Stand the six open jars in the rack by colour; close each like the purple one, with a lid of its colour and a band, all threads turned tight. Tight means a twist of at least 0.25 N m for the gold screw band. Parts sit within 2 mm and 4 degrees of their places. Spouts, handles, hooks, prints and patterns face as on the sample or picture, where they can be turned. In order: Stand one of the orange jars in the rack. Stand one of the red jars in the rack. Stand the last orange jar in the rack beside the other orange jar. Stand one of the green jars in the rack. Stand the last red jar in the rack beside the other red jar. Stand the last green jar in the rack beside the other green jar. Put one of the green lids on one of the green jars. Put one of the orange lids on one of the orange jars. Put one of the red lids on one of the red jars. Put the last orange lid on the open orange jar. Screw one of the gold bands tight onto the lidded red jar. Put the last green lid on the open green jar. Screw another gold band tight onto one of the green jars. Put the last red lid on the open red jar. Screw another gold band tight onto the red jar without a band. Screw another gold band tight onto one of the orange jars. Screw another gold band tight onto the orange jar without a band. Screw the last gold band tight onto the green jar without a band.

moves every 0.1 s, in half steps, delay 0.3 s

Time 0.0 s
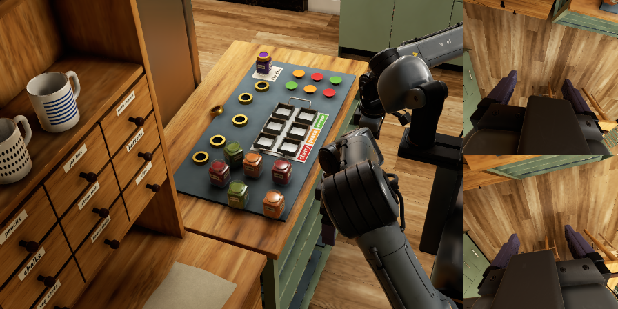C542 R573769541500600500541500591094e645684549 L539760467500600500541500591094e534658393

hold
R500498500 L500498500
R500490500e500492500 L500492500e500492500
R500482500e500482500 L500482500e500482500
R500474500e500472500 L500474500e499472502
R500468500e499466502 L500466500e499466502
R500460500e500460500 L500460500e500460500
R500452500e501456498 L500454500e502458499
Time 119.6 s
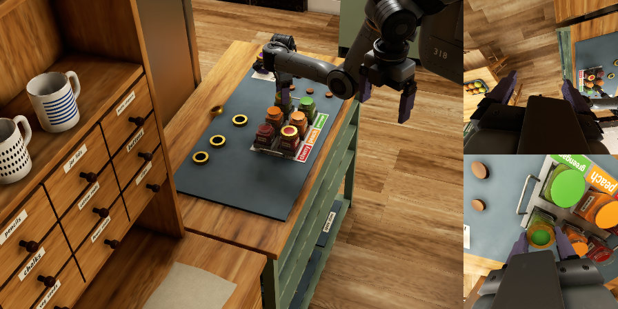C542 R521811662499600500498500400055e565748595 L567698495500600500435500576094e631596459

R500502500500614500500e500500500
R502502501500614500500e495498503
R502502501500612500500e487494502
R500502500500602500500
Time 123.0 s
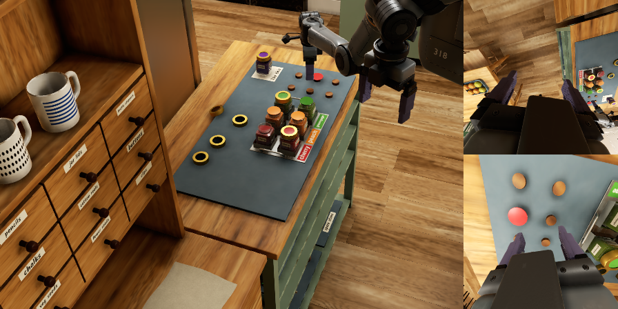C542 R552815704500600499509499400070e574739621 L567698495500600500435500576094e631596459

R504506507500486500500
R499500502
hold
hold
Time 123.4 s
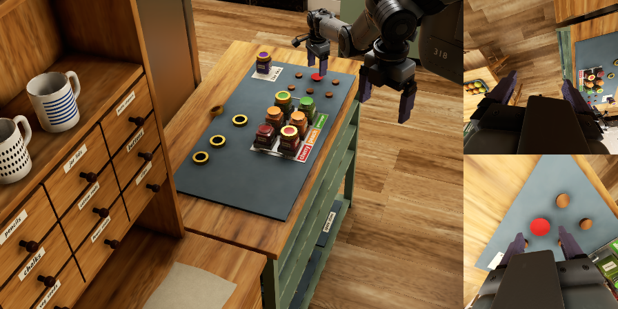C542 R557819712500600499546499411070e576734629 L567698495500600500435500576094e631596459

hold
R500518500
R500536500
R502534501
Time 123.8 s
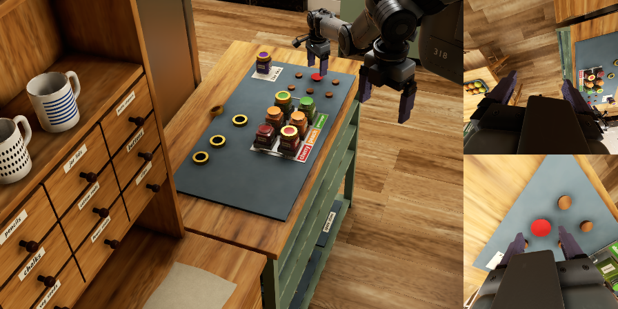C542 R557819712500600500546500411070e576735629 L567698495500600500435500576094e631596459

R500526500
R500516500
hold
hold
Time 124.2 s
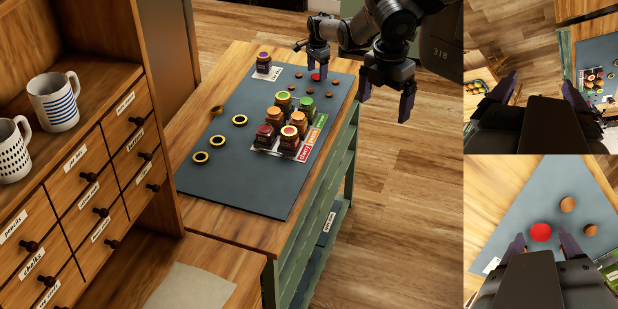C542 R557825712500600499546500411070e575731633 L567698495500600500435500576094e631596459

hold
R501500498500500500465
R500500500
hold
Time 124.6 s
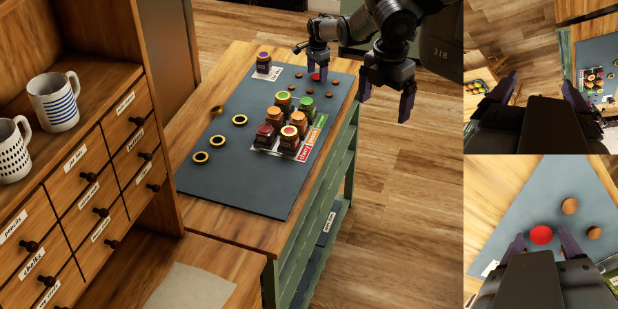C542 R557826712500600500546500411070e575730634 L567698495500600500435500576094e631596459

hold
hold
hold
hold
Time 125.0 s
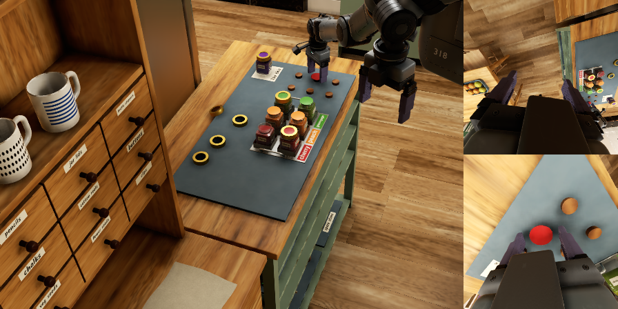C542 R557826712500600500546500411059e575730634 L567698495500600500435500576094e631596459

hold
R500496500
R500472500500490500500
R499446498500478500500
R491422483500462500500
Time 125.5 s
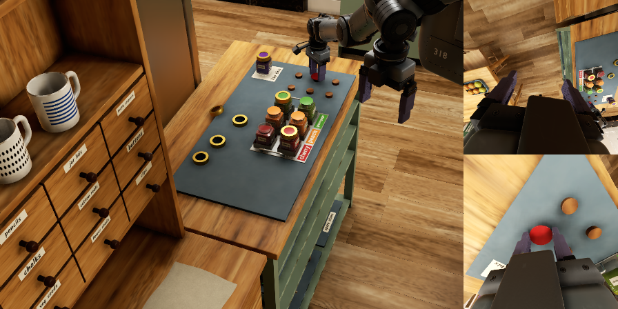C542 R557826712500600500546500411046e575730633 L567698495500600500435500576094e631596459

R478410462500450500500
R460436432500448500500
R444470406498448499500
R438492394498450499500
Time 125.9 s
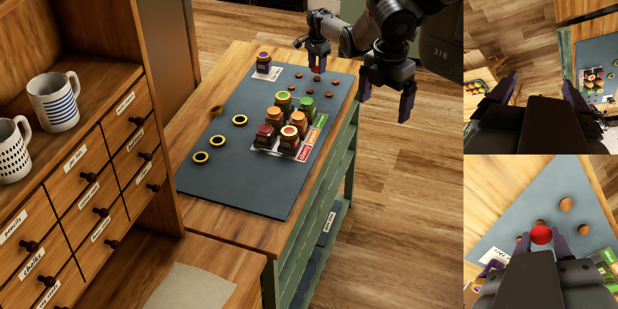C542 R556812710500600500564500423046e578740622 L567698495500600500435500576094e631596459

R436498393500452500500
R436500393498454499500
R436500393498454499500
R435500395498454499500e493514439
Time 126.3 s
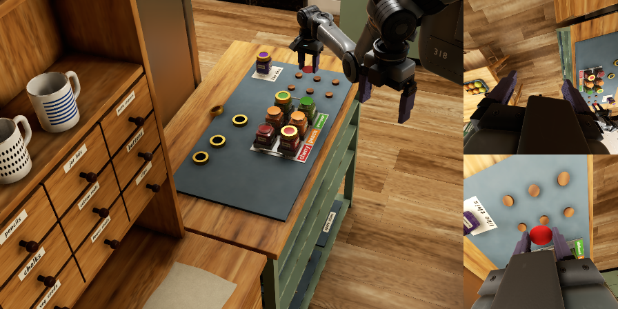C542 R544806690500600501588500453046e577749603 L567698495500600500435500576094e631596459

R436500393498454499500e492510443
R437498396499454502500
R437500396498454501500
R435500395498454499500
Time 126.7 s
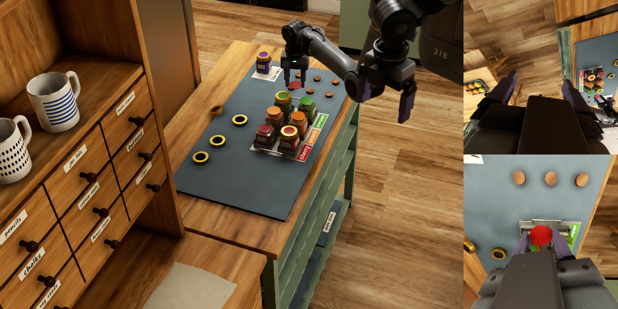C542 R529805666501600500599499487046e577752589 L567698495500600500435500576094e631596459

R435498397500454500500
R438498398500454500500
R443500404498458499500
R455504426498466501500
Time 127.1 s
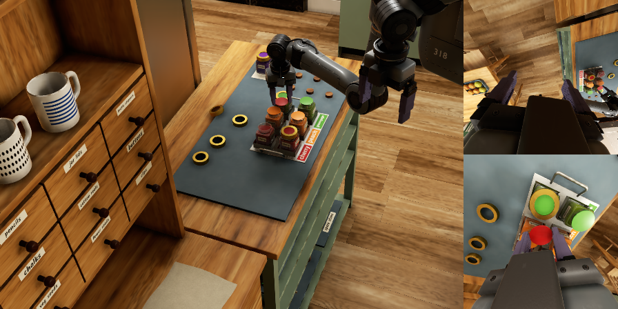C542 R515805643500600501597500523046e578753579 L567698495500600500435500576094e631596459

R471508450498474501500
R487506475
R495502494500496500500
R499500502
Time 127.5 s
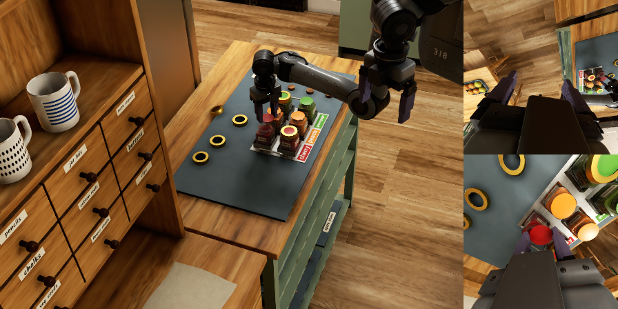C542 R504805624500600500586500550046e577753576 L567698495500600500435500576094e631596459

hold
R500502500
R499508502
R499516502
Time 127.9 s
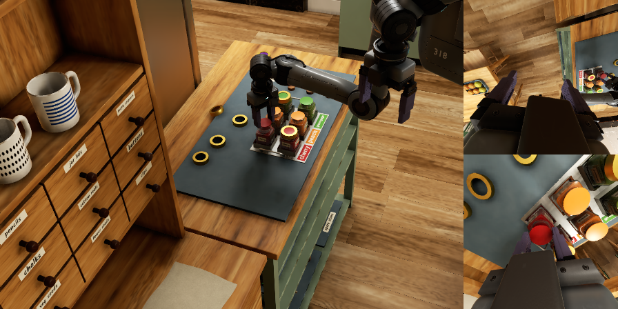C542 R503806622500600500584500554046e577753576 L567698495500600500435500576094e631596459

R499518502
R502516501
hold
R500504500
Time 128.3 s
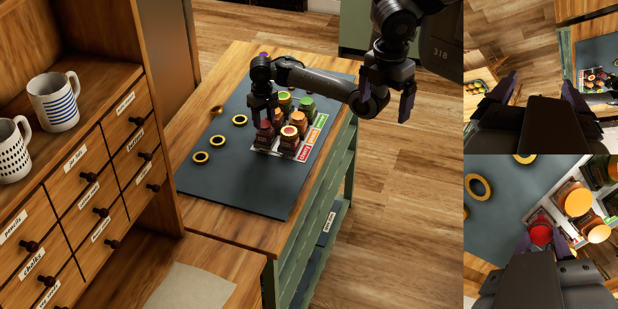C542 R503809622500600500584500554046e578753578 L567698495500600500435500576094e631596459

R500502500
hold
R500502500500500500525
hold
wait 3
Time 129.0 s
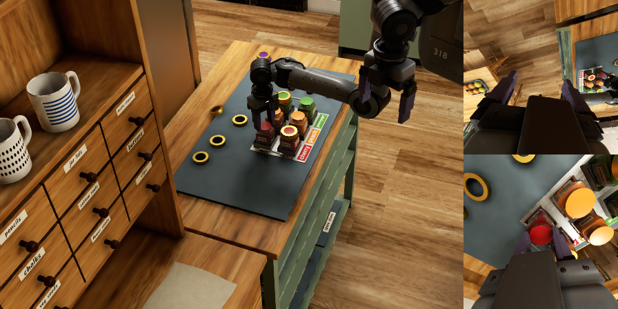C542 R503810622500600500584500554046e578753578 L567698495500600500435500576094e631596459

hold
R500496500500498500500
R498474501500488500500
R487456502500474500500
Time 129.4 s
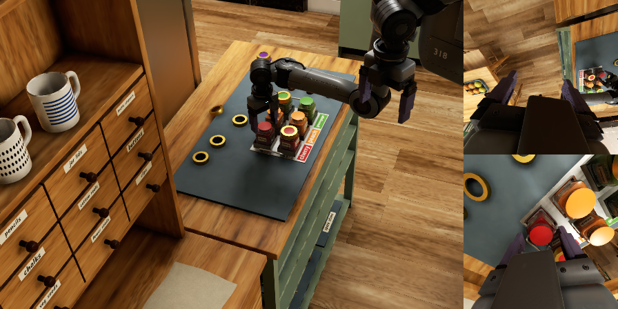C542 R503810622500600500584500554071e578753578 L567698495500600500435500576094e631596459

R446478507500458500500
R407514512500446500500
R389536515500444500500
R390546513499448502500e417456598
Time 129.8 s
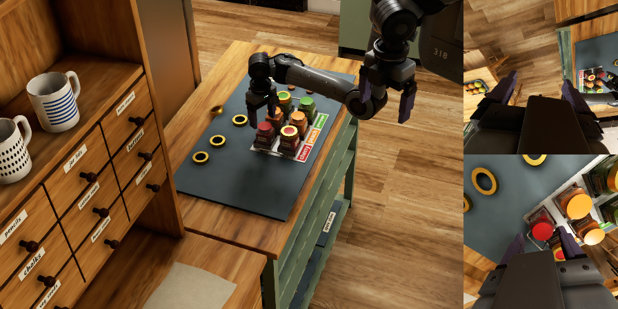C542 R497805623500600500572500569071e572752579 L567698495500600500435500576094e631596459

R395548510499450502500
R400546512499452502500
R422540510499462502500
R450532508501472502500
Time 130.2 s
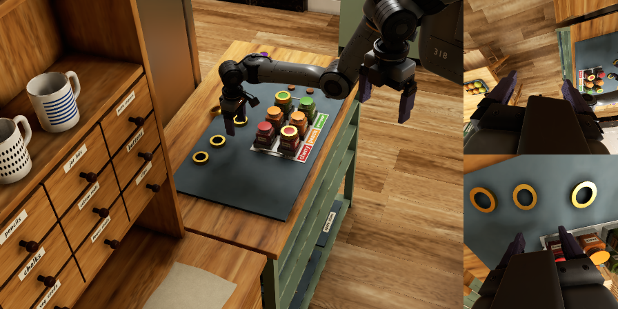C542 R473814626501600500538500592071e554743599 L567698495500600500435500576094e631596459

R476520503
R493508502500496500500
R500502500
hold
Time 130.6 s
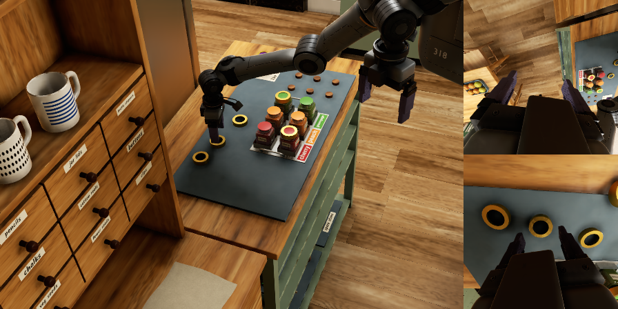C542 R461821627500600500517500599071e539731606 L567698495500600500435500576094e631596459

R500502500
R500518500
R498534499
R498536499
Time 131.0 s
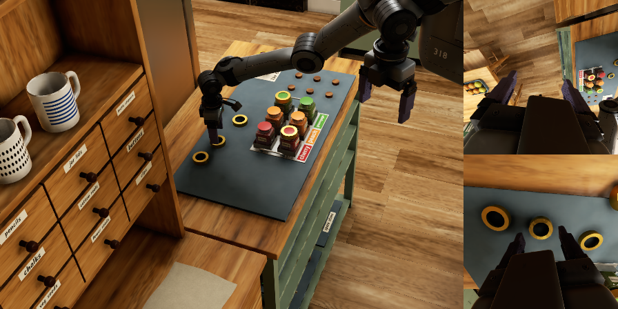C542 R461821627500600500517500599071e538731607 L567698495500600500435500576094e631596459

R499530502
R499518502
hold
hold
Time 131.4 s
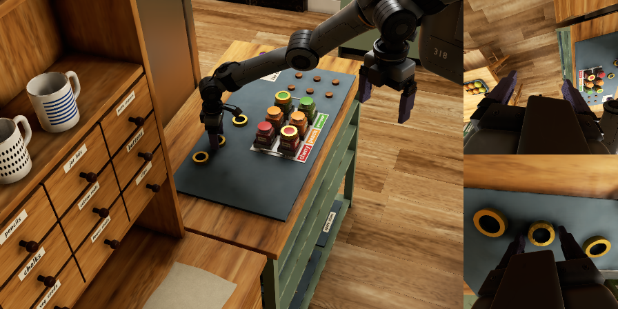C542 R461828628500600500517500599071e533726605 L567698495500600500435500576094e631596459

hold
R500500500499500502472
hold
R502502501500500500500
R500500500
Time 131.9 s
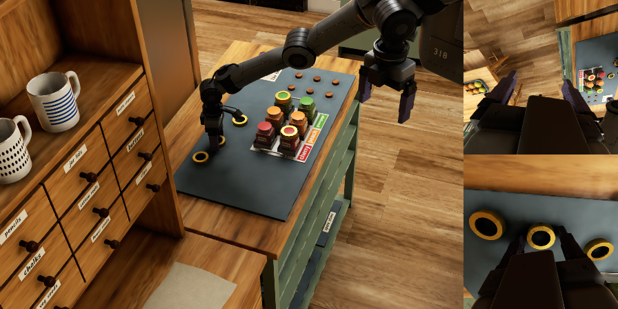C542 R461829628500600500517500599071e532726605 L567698495500600500435500576094e631596459

hold
hold
hold
hold
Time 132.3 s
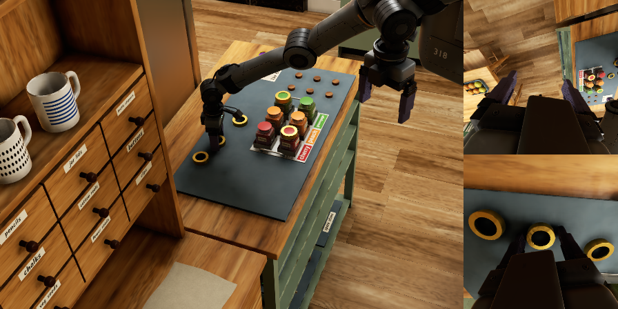C542 R461829628500600500517500599056e533726605 L567698495500600500435500576094e631596459

R500498500
R499476498
R501448498
R507420498500492500500e549538504
R515400498500478500500e543536494
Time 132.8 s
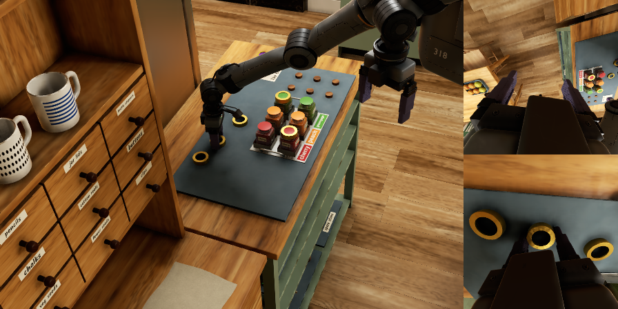C542 R461827627500600500517500599054e535728606 L567698495500600500435500576094e631596459

R536418498501446498500e540530493
R559452497501414498500e537526496
R571480492499398498500e535526494
R572492490499396498500e535530475
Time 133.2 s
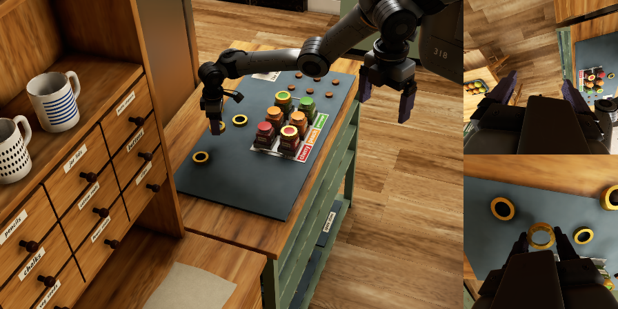C542 R465808627499600501496499600054e545736606 L566698495500600500435500576094e631596459

R565496490501400498500e532532455
R562498489501404498500e526532439
R561496491501406498500e521530423
R562496489501406498500e521526416
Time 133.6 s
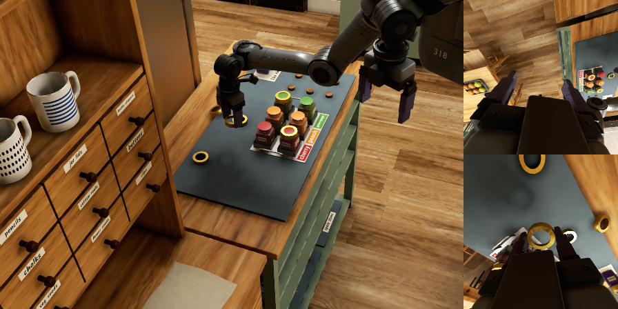C542 R480805625499600500428499569054e553742600 L567698495500600500435500576094e631596459

R564498490501406498500e522520419
R564498490500404500500e522516425
R557498490500412500500e524510440
R540504493501432498500e528508471
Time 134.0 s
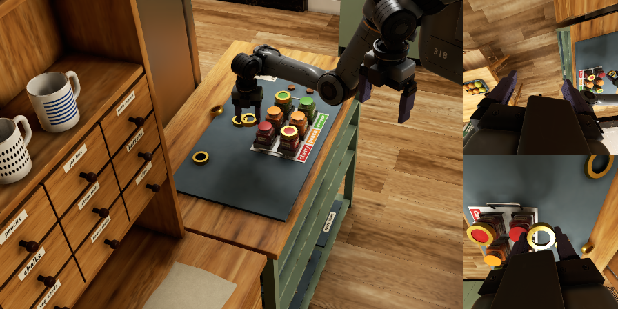C542 R494804623499600500400499504054e558748583 L567698495500600500435500576094e631596459

R521508498501454498500e523508492
R508504500500478500500
hold
hold
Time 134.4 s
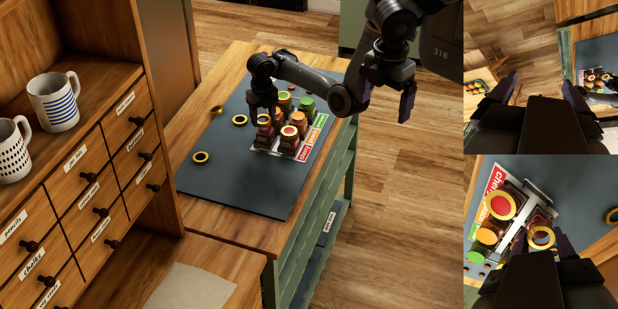C542 R503805622500600500412500453054e564750575 L567698495500600500435500576094e631596459

hold
R500506500500470500500e508502509
R500510500501438498500e516504515
R500510500501420498500e521506515
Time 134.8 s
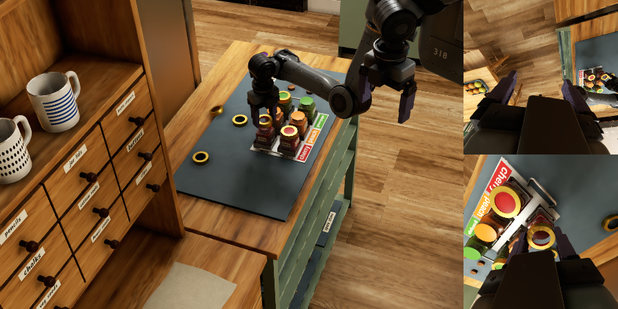C542 R503805622499600500413500451054e564750574 L567698495500600500435500576094e631596459

R498510499500410500500e521506513
R500510500500404500500e522506511
R502510501500402500500e518504510
R500510500500402500500e507500512
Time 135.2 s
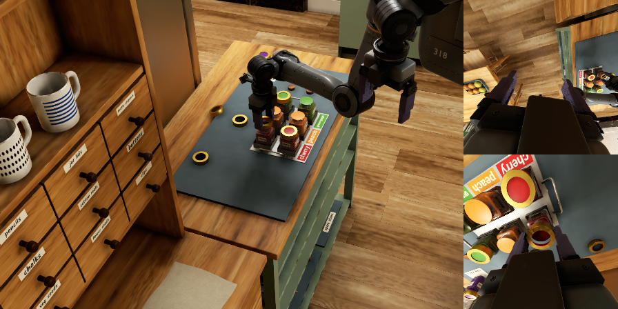C542 R503807622501600500454501411054e568751577 L567698495500600500435500576094e631596459

R500508500500408500500e500498513
R499508502500434500500e498498512
R500508500498470499500e498498512
R500504500498524499500e505500504
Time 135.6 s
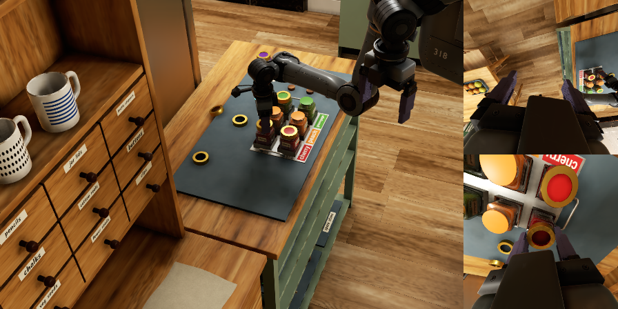C542 R503809622500600501525501403054e570752580 L567698495500600500435500576094e631596459

R501502498500574500500
R502502499500602500500
R501502498500612500500
R501502498500616500500
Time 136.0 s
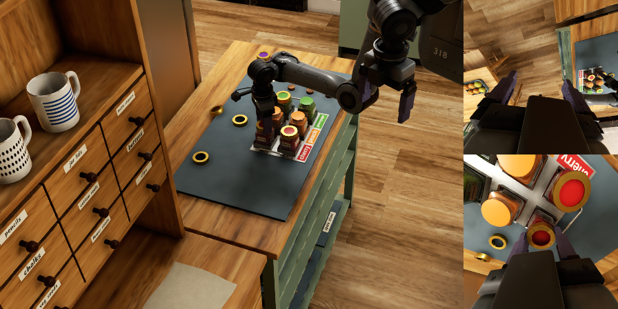C542 R503810622500600500512500401054e572752581 L567698495500600500435500576094e631595459

R500502500499618502500
R500502500500616500500
R500502500500616500500
R500502500499616502500
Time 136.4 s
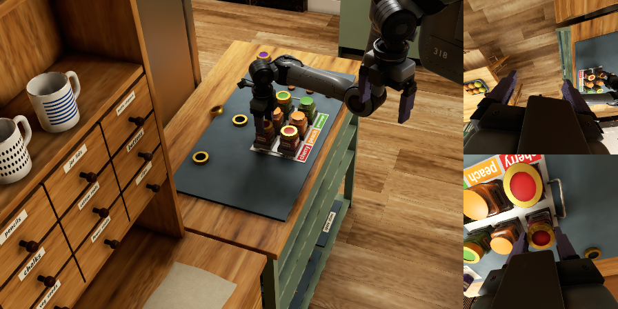C542 R503810622500600500431500427054e577753579 L567698495500600500435500576094e631596459

R500502500499616502500
R498504499500616500500
R498504499500616500500
R500502500499616502500
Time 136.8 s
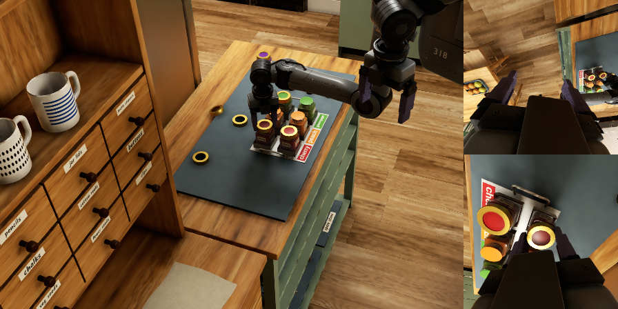C542 R503810622500600500400500509054e581753578 L567698495500600500435500576094e631596459

R499502502499614502500
R499502502500614500500
R499502502500616500500
R499502502500616500500
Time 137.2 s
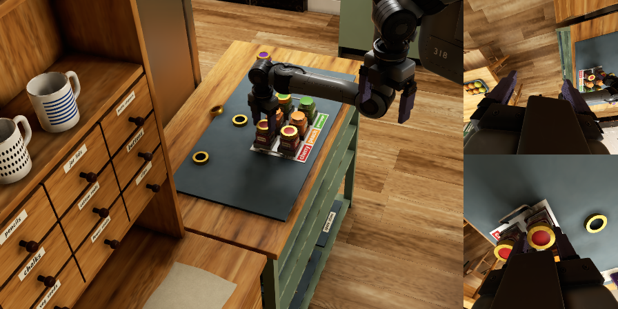C542 R503811622499600500444500583054e582753578 L567698495500600500435500576094e631596459

R499502502500616500500
R500502500500614500500
R500502500500614500500
R500502500500616500500
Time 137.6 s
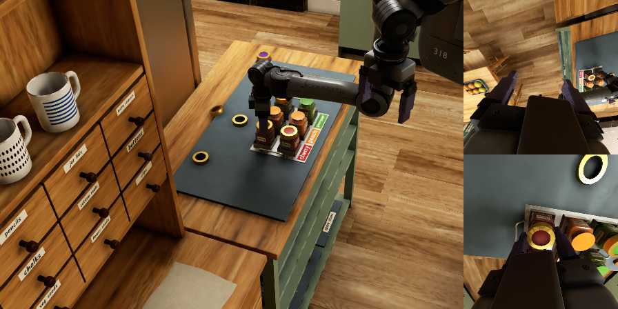C542 R503811622499600500530500595054e582753580 L567698495500600500435500576094e631595459

R502502501500616500500
R502504501500616500500
R502504501500614500500
R500502500500614500500
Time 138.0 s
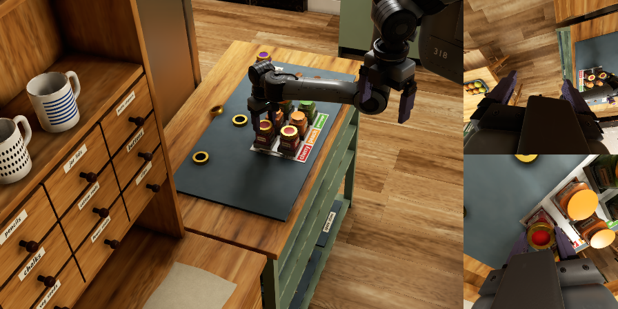C542 R503811622499600500593500536054e580753583 L567698495500600500435500576094e631596459

R500502500500616500500
R500502500500616500500e486498506
R500502500500616500500e496500501
R500502500499616502500e499502496
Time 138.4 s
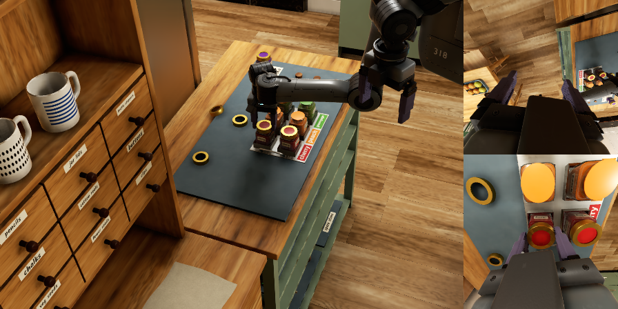C542 R503811622500600501587500451054e575752586 L567698495500600500435500576094e631596459

R500502500500616500500e499502498
R500502500500616500500e499500496
R500502500500616500500e497500495
R500504500500616500500e497500497
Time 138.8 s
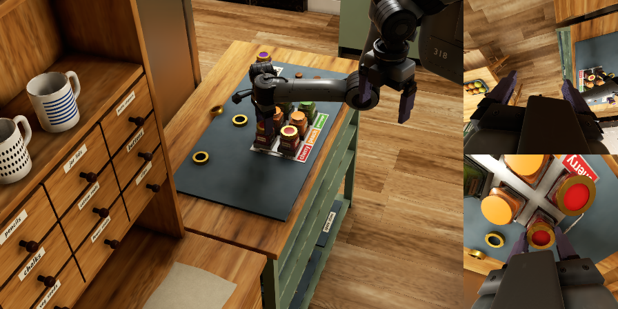C542 R503811622500600500516500401054e575752586 L567698495500600500435500576094e631596459

R500504500500616500500e492500498
R500504500499616502500e491498495
R498502499499612502500e488498497
R498502499500592500500
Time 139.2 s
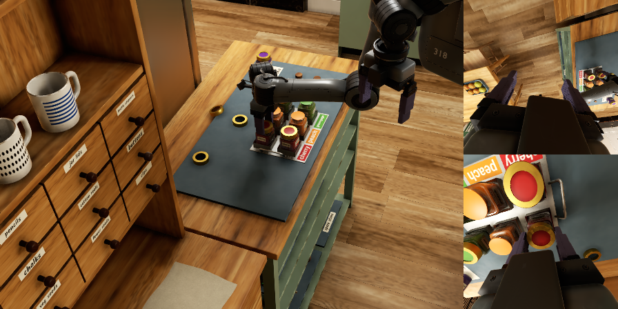C542 R503811622500600500433500426054e574752586 L567698495500600500435500576094e631596459

R498502499500568500500
R500502500499538502500
R501502498499516502500
hold
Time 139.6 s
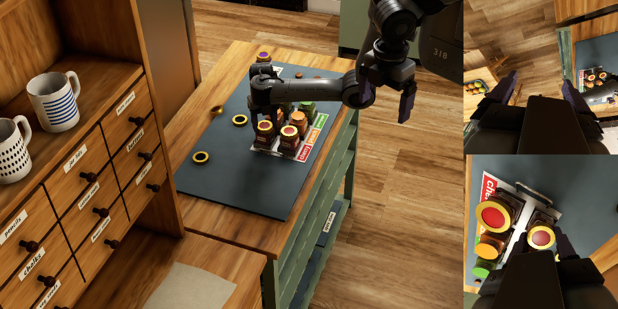C542 R503811622500600500401500486055e571751588 L567698495500600500435500576094e631596459

hold
R499502496498504499516
hold
hold
R501502498500502500500
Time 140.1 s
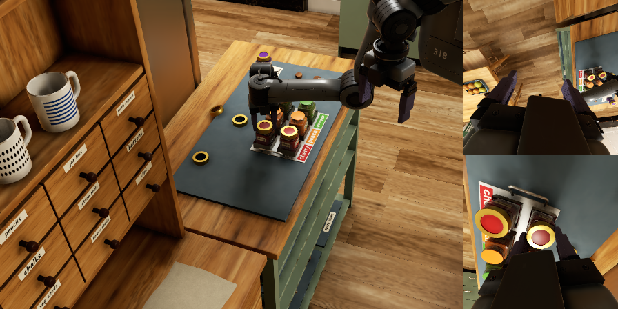C542 R503811622500600500400500492054e571751587 L567698495500600500435500576094e631596459

R500500500
hold
R498498499500496500500
R500486500500478500500e521502513
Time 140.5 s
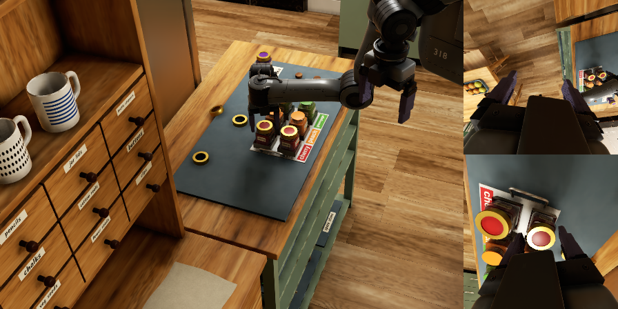C542 R503812622500600500400500492070e570751587 L567698495500600500435500576094e631596459

R499472502500454500500e536500527
R498466508500428500500e530500532
R490464514500408500500e515498527
R479478529500400500500e490498505
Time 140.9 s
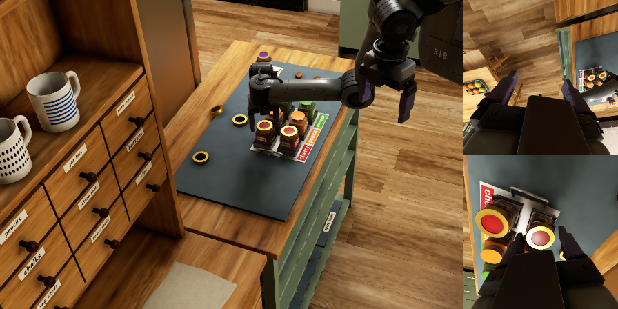C542 R503809622500600500402500480070e575751590 L567698495500600500435500576094e631595459

R470496545499398502500
R467506549499396502500
R466508550500396500500
R466508550500398500500
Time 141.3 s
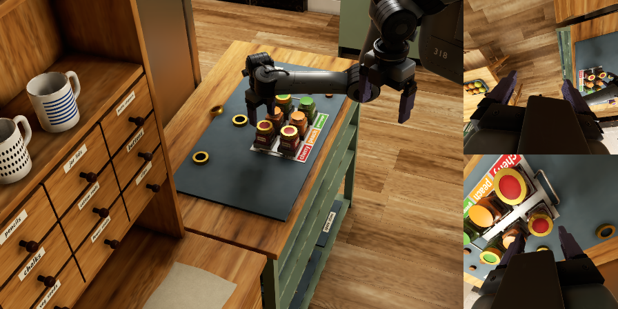C542 R499804627500600500438500421070e573751592 L567698495500600500435500576094e631596459

R464506552501398502500
R466506550501396502500
R466506550502396501500
R466508550502398501500
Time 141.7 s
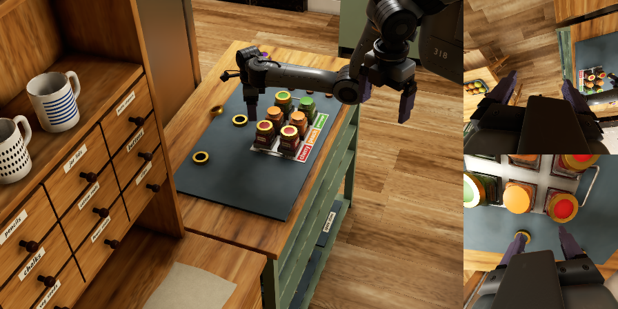C542 R492805638500600499513499401070e564749591 L567698495500600500435500576094e631596459

R469510547500398500500
R477520537500396500500
R482532526499398502500
R490546512500398500500
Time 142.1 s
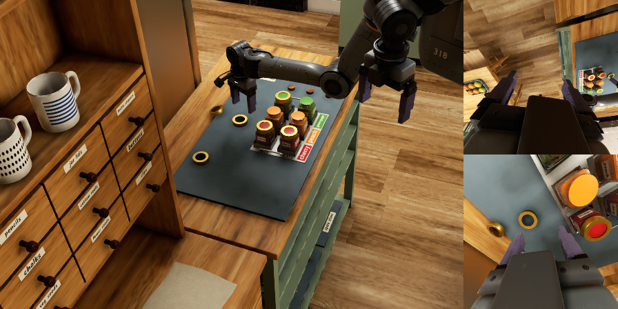C542 R484807649500600500580500441070e556744598 L567698495500600500435500576094e631596459

R496550505502404501500
R499544502499424502500
R502530501499448502500
R500514500500474500500
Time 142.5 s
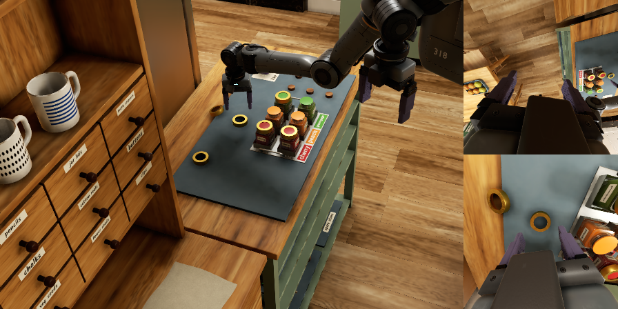C542 R481815654500600500599499516070e553741604 L567698495500600500435500576094e631596459

hold
hold
hold
R500520500e497494512
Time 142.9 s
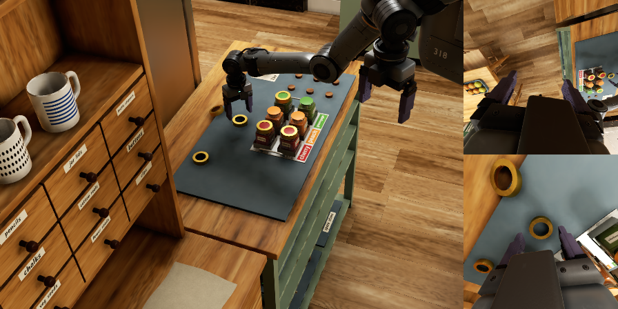C542 R481821654500600500588500547070e553740607 L567698495500600500435500576094e631596459

R499538502e489486517
R501536504e487486515
R498528501e487488509
R500516500e493494504
